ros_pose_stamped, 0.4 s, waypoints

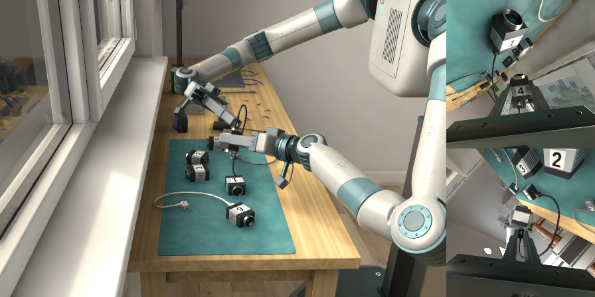R 504 -15 150, -52 84 -17, -66 -52 -55, 14. L 515 22 111, 70 -69 -19, 69 57 44, 44. Base. Camera 606 1150 611, -6 -91 -42, -100 5 3
right_pose: {position: {x: 0.5042, y: -0.0149, z: 0.1496}, orientation: {x: -0.748, y: 0.162, z: 0.447, w: 0.463}}
right_gripper: {position: 0.0144}
left_pose: {position: {x: 0.5148, y: 0.0222, z: 0.1109}, orientation: {x: 0.450, y: 0.625, z: -0.100, w: 0.629}}
left_gripper: {position: 0.0436}
base: {forward: 0.0000, left: 0.0000, turn_left: 0.000}

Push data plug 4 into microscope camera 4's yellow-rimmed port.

right_pose: {position: {x: 0.4996, y: -0.0181, z: 0.1440}, orientation: {x: -0.750, y: 0.172, z: 0.455, w: 0.449}}
right_gripper: {position: 0.0004}
left_pose: {position: {x: 0.5145, y: 0.0199, z: 0.1147}, orientation: {x: 0.458, y: 0.619, z: -0.091, w: 0.631}}
left_gripper: {position: 0.0335}
base: {forward: 0.0001, left: 0.0000, turn_left: 0.000}
